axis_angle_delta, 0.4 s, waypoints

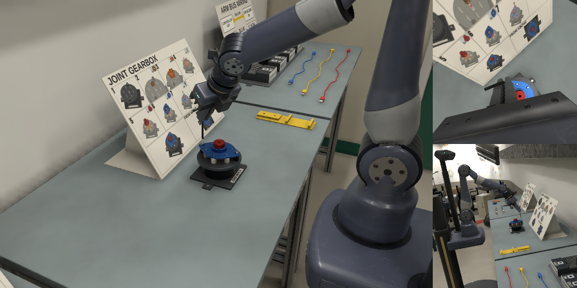R 499 -56 168, 48 -24 -84, -46 -89 0, 5. Base. Camera 114 700 584, 36 -78 -51, -91 -42 0

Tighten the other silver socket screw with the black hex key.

position: 0.1 0.0 -0.8; rotation: -0.93 -0.36 -0.06 0.5; gripper: 0.0
